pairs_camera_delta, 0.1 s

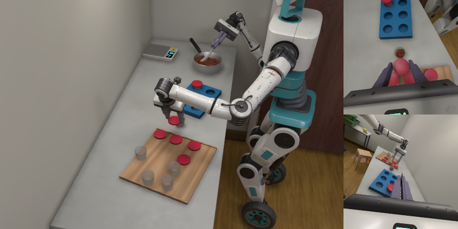R 222 -361 1825, -54 69 -48, -81 -58 7, 3. L 14 15 1575, 17 46 87, 91 27 -32, 58. Base. Camera 1091, 1 -78 -63

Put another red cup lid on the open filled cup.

R: position x=+0 y=+0 z=+0 grip=-3 | L: position x=+0 y=-1 z=+2 rotation rx=+0.0 ry=+0.4 rz=+0.3 grip=-3
